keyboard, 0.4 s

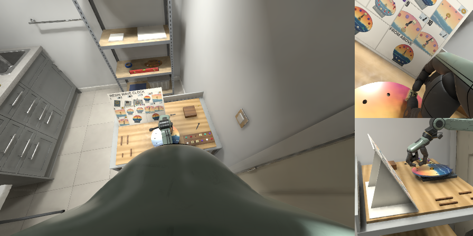R -110 887 476, 0 100 0, -13 0 99, 6, tips 23 38 129, 24 71 131, 8 53 76, -14 51 68. Base. Camera 968, 0 85 53, 100 0 0

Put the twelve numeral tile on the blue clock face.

> d1 f11 e1 x6
